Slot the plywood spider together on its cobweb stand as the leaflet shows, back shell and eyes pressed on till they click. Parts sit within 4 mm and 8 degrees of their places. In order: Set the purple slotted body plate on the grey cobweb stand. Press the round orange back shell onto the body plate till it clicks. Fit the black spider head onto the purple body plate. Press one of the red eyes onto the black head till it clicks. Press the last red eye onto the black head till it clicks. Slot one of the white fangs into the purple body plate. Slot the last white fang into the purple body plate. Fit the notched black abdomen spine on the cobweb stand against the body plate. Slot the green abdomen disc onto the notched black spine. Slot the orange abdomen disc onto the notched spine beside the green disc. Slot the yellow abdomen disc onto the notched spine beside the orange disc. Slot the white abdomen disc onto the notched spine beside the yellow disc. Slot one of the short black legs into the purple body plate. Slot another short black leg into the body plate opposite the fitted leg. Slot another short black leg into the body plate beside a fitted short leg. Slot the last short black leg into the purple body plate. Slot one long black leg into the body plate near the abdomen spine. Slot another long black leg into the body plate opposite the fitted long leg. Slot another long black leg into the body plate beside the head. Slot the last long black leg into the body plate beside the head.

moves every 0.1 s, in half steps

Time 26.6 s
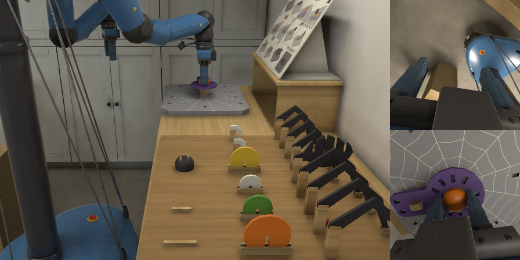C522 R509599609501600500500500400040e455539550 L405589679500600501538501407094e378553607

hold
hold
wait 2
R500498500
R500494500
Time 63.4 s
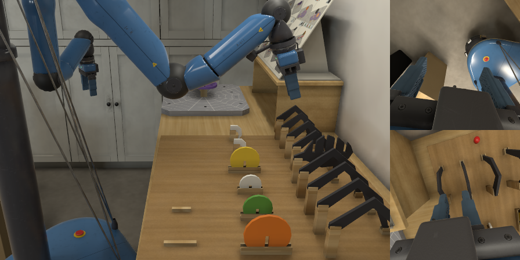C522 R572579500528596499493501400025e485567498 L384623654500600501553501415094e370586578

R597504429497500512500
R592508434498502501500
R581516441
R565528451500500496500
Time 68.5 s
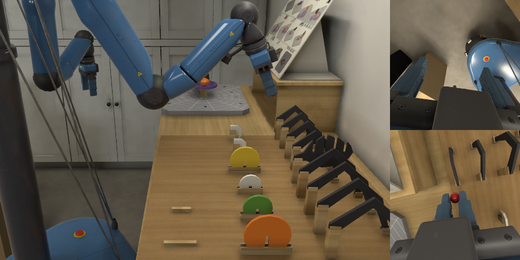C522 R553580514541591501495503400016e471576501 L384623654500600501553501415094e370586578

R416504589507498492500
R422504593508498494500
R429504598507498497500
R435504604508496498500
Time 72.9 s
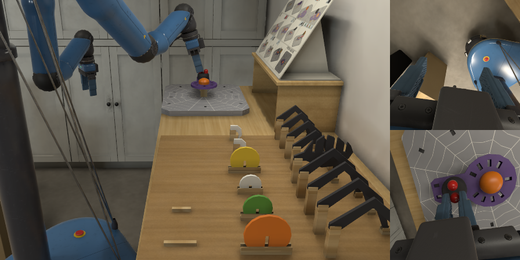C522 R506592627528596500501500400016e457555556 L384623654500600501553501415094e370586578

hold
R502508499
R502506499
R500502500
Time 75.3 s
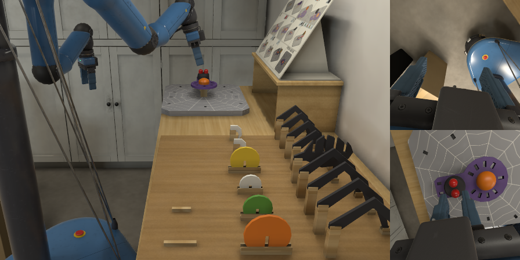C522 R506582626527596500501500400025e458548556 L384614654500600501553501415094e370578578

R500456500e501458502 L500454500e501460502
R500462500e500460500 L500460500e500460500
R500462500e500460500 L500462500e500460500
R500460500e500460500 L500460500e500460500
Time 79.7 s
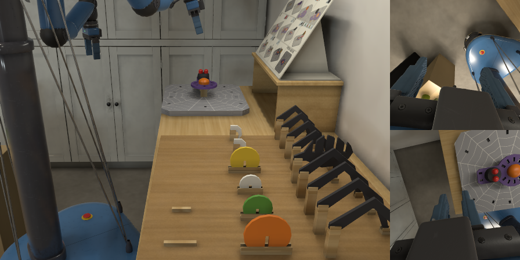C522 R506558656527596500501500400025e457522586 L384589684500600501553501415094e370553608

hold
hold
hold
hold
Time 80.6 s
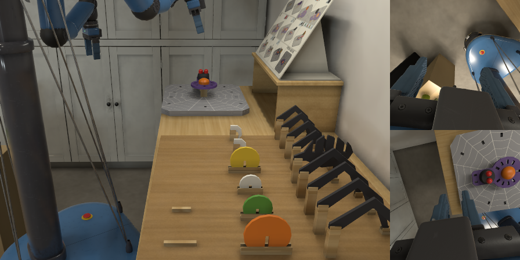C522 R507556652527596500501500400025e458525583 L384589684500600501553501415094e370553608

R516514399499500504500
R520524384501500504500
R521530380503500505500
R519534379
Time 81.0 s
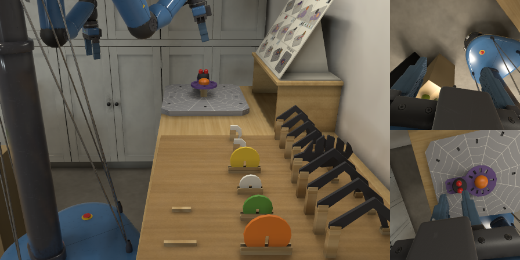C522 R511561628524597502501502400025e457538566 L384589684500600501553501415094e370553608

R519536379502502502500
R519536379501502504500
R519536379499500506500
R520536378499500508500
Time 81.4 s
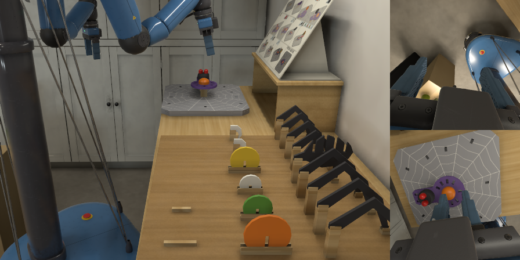C522 R516570598520598504501503400025e452547548 L384589684500600501553501415094e370553608

R521536378496500510500
R521536380496500510500
R519534381496500510500
R519534381496502510500
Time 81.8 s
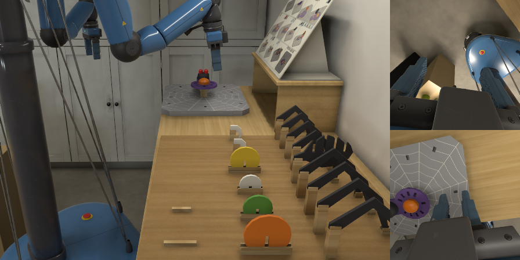C522 R520578571513599502500502400025e448550536 L384589684500600501553501415094e370553608

R519534381496502511500
R519534379496500511500
R519536379496500510500
R521536380499500506500
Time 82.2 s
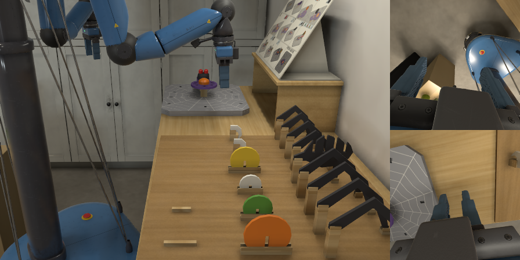C522 R524586544505600501500501400025e447551529 L384589684500600501553501415094e370553608

R521534380499500506500
R521534382497500506500
R522536388497500504500
R519534404497502504500
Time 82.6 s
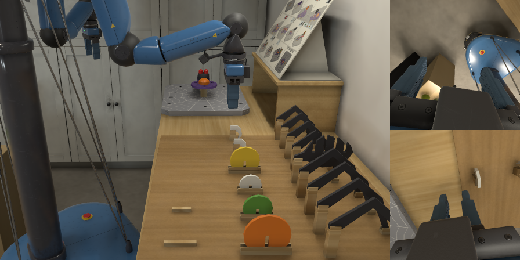C522 R528594519501600501500501400025e449551524 L384589684500600501553501415094e370553608

R514530421
R511524449
R507518471
R502510488
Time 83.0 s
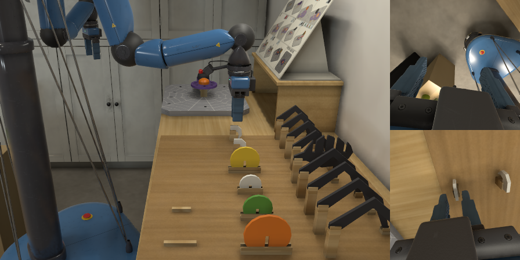C522 R530599508500600500499500400025e452550521 L384589684500600501553501415094e370553608

R500502498500500500500
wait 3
R500500500
hold
R500500502
hold
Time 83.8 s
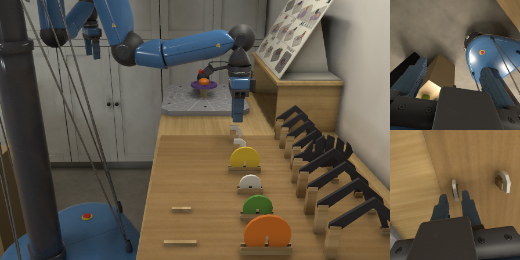C522 R530599509500600500499500400025e452550521 L384589684500600501553501415094e370553608

hold
hold
R498518500500498500495
R498534500
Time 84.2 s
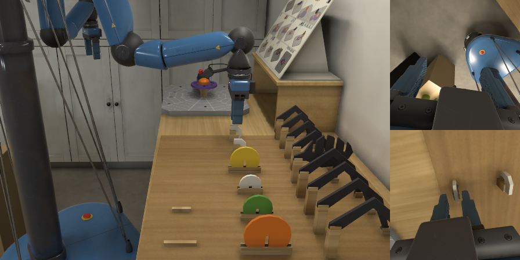C522 R530602509500600500500500400025e452550521 L384589684500600501553501415094e370553608

R498532500
R498522500
R498512500
hold
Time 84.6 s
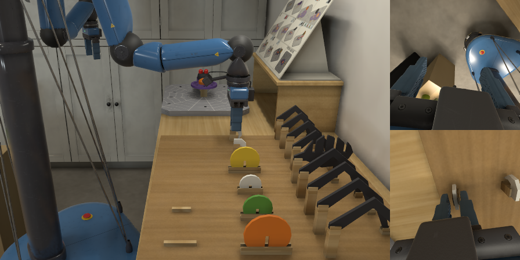C522 R530606509500600500500500400020e451550521 L384589684500600501553501415094e370553608

hold
hold
hold
R500500500500500500480
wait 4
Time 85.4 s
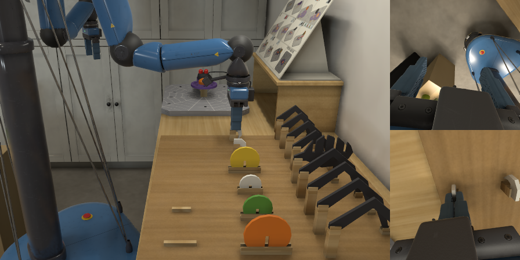C522 R530606509500600500500500400005e451550521 L384589684500600501553501415094e370553608

R500498502
hold
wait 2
R500494502
R500480502
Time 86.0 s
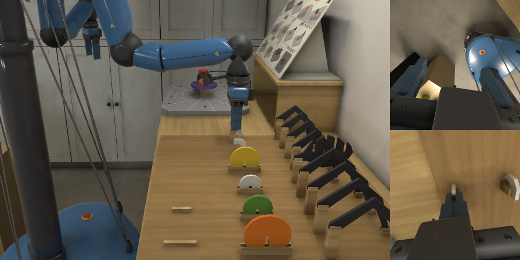C522 R530606509500600500500500400005e451550521 L384589684500600501553501415094e370553608

R499462504
R498438512
R495420526500498500500
R492422545499492496500
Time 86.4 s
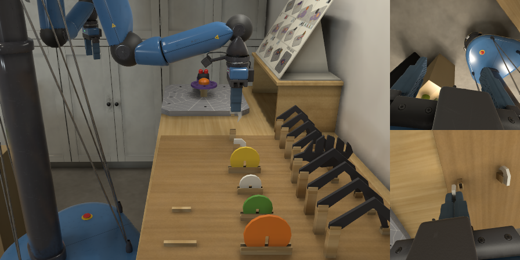C522 R529591513501600500502499400005e451550521 L384589684500600501553501415094e370553608

R489434565499486492500
R482448588500476488500
R479458606500466486500
R478468616502460488500
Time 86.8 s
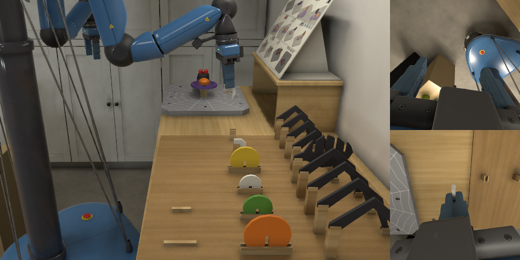C522 R525580533511599500522498403005e446551525 L384589684500600501553501415094e370553608

R477474620502456490500
R477478622501450492500
R477482622501448494500
R479480622501446494500
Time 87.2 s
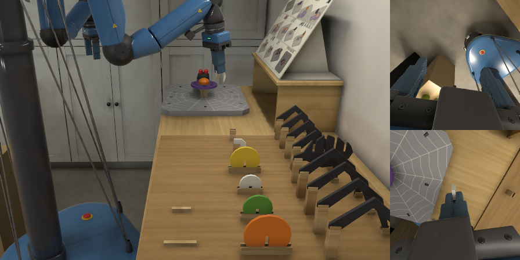C522 R520575560516599505557495418005e444552530 L384589684500600501553501415094e370553608

R479480622501444494500
R477480622501444494500
R476480624499444494500
R478480624499446496500
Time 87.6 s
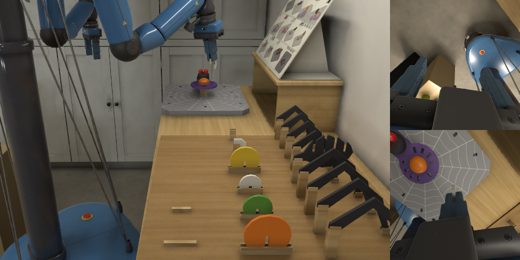C522 R515570587517598511585491448005e447550537 L384589684500600501553501415094e370553608

R479480622498448498500
R479480620496450499500
R479482620496454499500
R478494614493462505500
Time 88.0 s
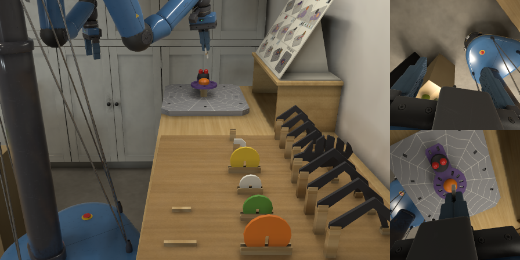C522 R511567611513598513597490479005e454545551 L384589684500600501553501415094e370553608

R480508604486468510500
R482526590481474515500
R487542575481480517500
R490560555488488510500
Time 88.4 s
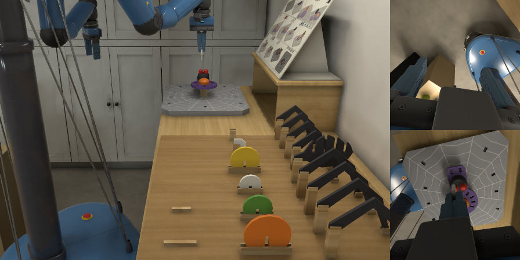C522 R507572631501600502600499499005e461535568 L384589684500600501553501415094e370553608

R493572539
R494576525500500500500
R496572513
R499556506
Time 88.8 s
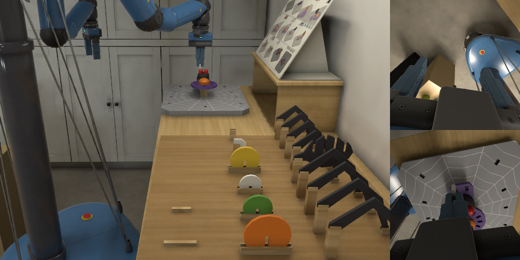C522 R506588637500600499600500501005e461533572 L384589684500600501553501415094e370553608

R502536502
R502518500
hold
hold
hold
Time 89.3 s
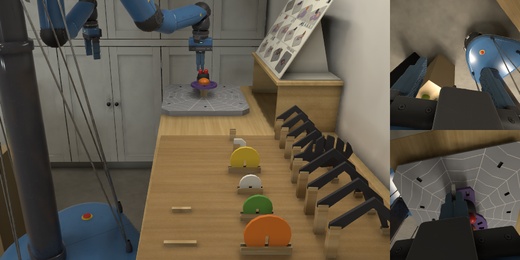C522 R506593638500600500600500501005e461533572 L384589684500600501553501415094e370553608

hold
hold
R498504500
R498508500
R498510498
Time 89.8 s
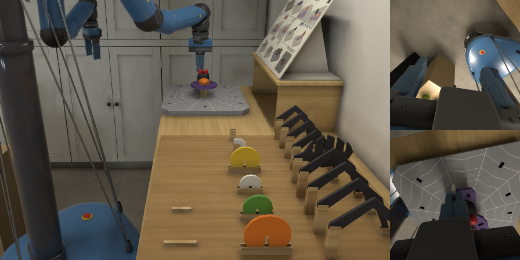C522 R506594637500600500600500501005e461533571 L384589684500600501553501415094e370553608

R500510498
R500510500
R500510500
R500510500
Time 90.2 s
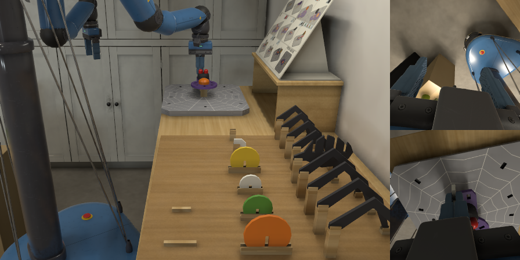C522 R506597637500600500600500501005e461533571 L384589684500600501553501415094e370553608

R500510500
hold
hold
hold
R500502500500500500515
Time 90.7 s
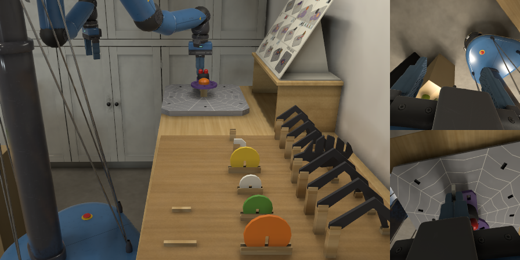C522 R506597637500600500600500501005e461532572 L384589684500600501553501415094e370553608

R500500502
hold
hold
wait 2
R500498500
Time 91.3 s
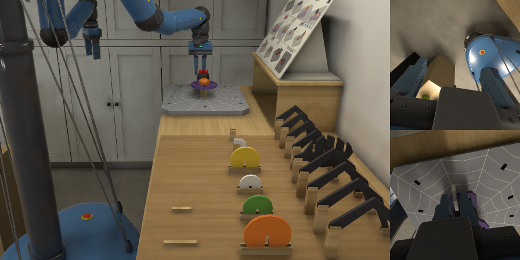C522 R506597638500600500600500501020e461533572 L384589684500600501553501415094e370553608

R502494500
R502480500
R501466496
R500448486
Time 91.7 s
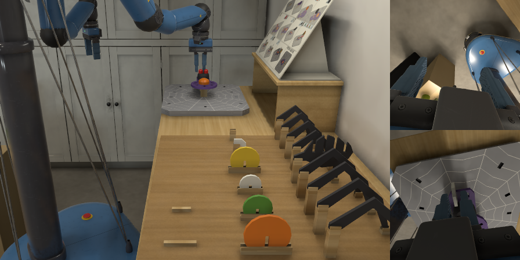C522 R506593637500600500600500501020e461533571 L384589684500600501553501415094e370553608

R503434472
R507440446500506500500
R514456423500512500500
R517478403498518502500
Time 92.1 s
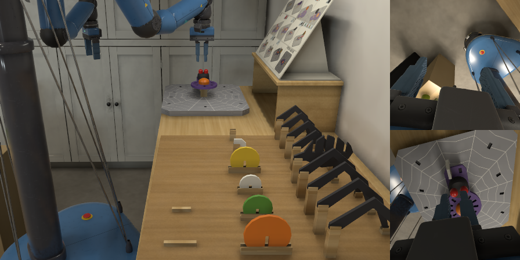C522 R508580627501600501600499497020e460538564 L384589684500600501553501415094e370553608

R517494389498524502500
R519506381502530498500
R519512379503534496500
R517516379503538496500
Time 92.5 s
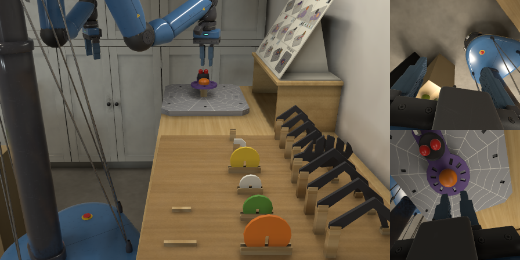C522 R512581601502600502597499475020e455546548 L384589684500600501553501415094e370553608

R517516379500540498500
R519516381500542500500
R519516381500544500500
R519516380498544502500
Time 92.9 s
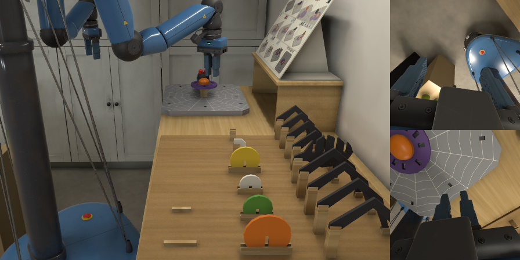C522 R516584575503600503584499446020e448550535 L384589684500600501553501415094e370553608

R519516379497546504500
R519516381497546504500
R519516381495546503500
R519516379497546504500
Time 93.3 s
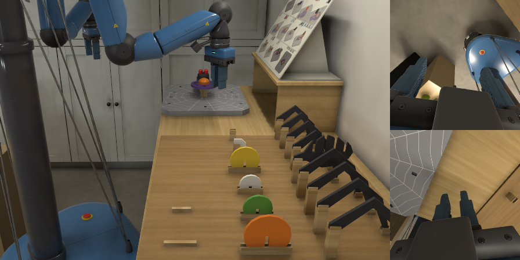C522 R520587548501600501560500420020e445551529 L384589684500600501553501415094e370553608

R519516379498544502500
R519516380498542502500
R519516379498540500500
R521516380498538500500
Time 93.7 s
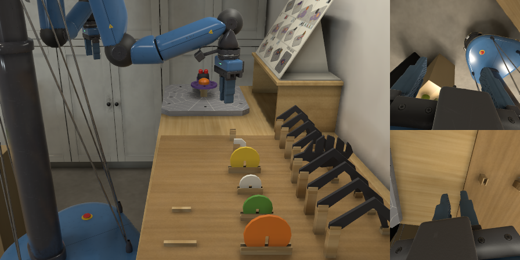C522 R524591522500600501531501405020e447551524 L384589684500600501553501415094e370553608

R521518382498536500500
R520518384498532500500
R517518389498528500500
R515518405498522500500
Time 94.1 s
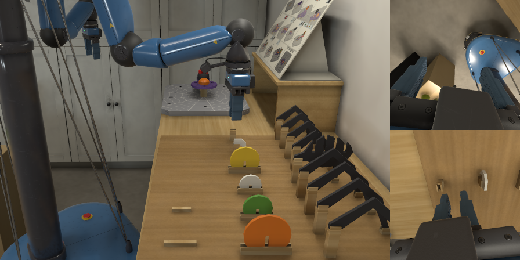C522 R528595497500600501507501400020e452550518 L384589684500600501553501415094e370553608

R512518423498514500500
R509516449498508500500
R507514471
R502508488
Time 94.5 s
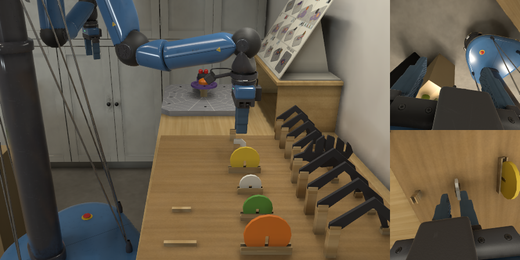C522 R530599484500600500500500400020e456548513 L384589684500600501553501415094e370553608

hold
R500500500
hold
R500502500
R498516500
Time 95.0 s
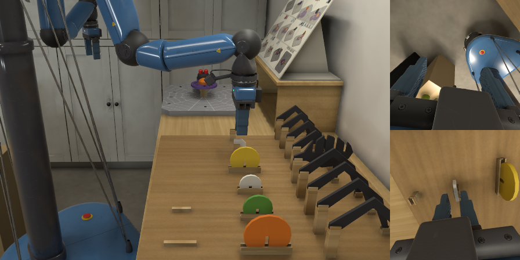C522 R530599484500600500500500400020e456548513 L384589684500600501553501415094e370553608

R496532499
R498532500
R498524500
R500512500
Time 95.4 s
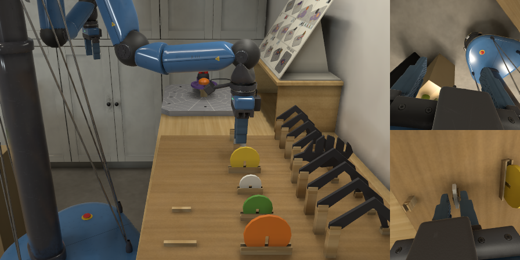C522 R530605484500600500500500400020e456548514 L384589684500600501553501415094e370553608

hold
hold
hold
R500500500500500500480
hold
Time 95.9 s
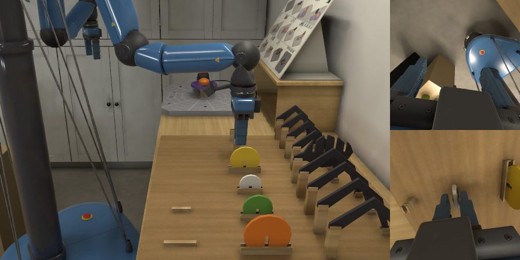C522 R530606484500600500500500400020e456548514 L384589684500600501553501415094e370553608

hold
hold
hold
hold
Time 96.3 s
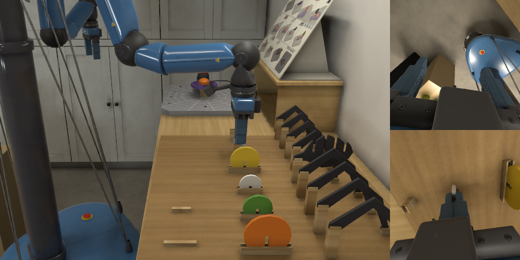C522 R530606484500600500500500400005e456548514 L384589684500600501553501415094e370553608

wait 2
R500498502
R500494502
R500480502
R499462504
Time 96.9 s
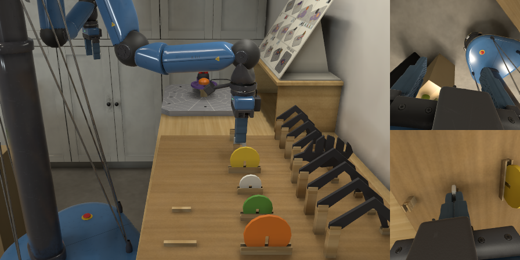C522 R530604484500600499500499400005e456548514 L384589684500600501553501415094e370553608

R498440512
R495422526
R494424546500494500500
R492436566499488496500
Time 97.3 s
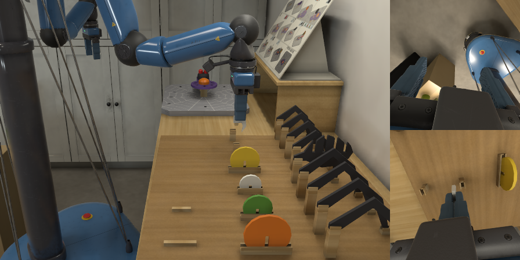C522 R530591488501600499501499400005e455549515 L384589684500600501553501415094e370553608

R489450585498482489500
R486460601498474486500
R486470613498468486500
R487478622500466490500
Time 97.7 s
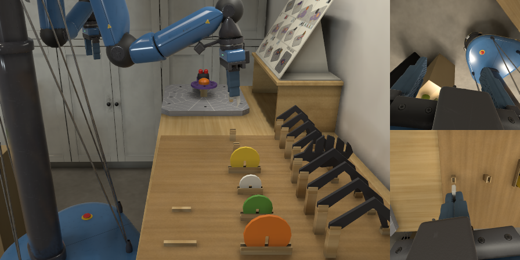C522 R527580508509600498517496401005e447551522 L384589684500600501553501415094e370553608

R486482624499462492500
R485482621501458492500
R485484621501456494500
R486484624501456494500
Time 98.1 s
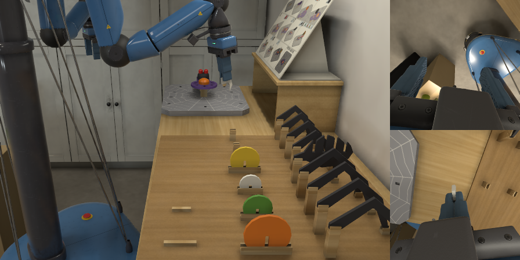C522 R523576538516599501548493413005e442552526 L384589684500600501553501415094e370553608

R486482624501454494500
R486482624501452496500
R486484624501454496500
R486484624501454496500
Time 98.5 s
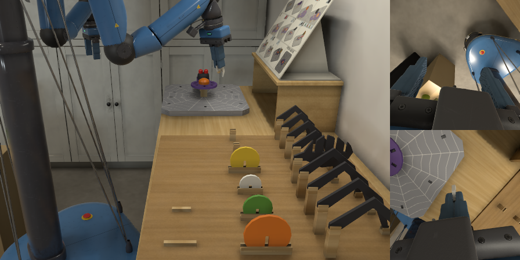C522 R520572566519598507575490435005e445551532 L384589684500600501553501415094e370553608

R484482623500454498500
R487482622500454498500
R487482622500456498500
R486482624498458500500
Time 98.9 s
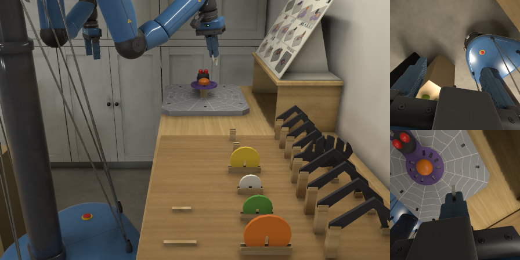C522 R518568589517598512591489460005e451548542 L384589684500600501553501415094e370553608

R485484621495462503500
R485488617493466505500
R487500609490472508500
R489512598485476514500
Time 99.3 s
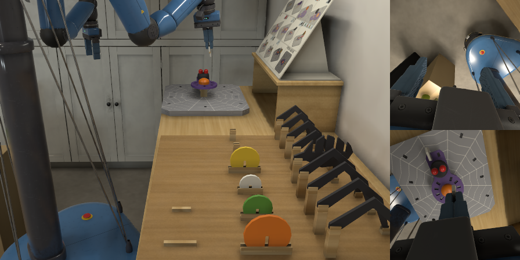C522 R514566615511599511599490487005e459541558 L384589684500600501553501415094e370553608

R492528582483482515500
R492544570485486514500
R493560554493492507500
R495572540498496502500
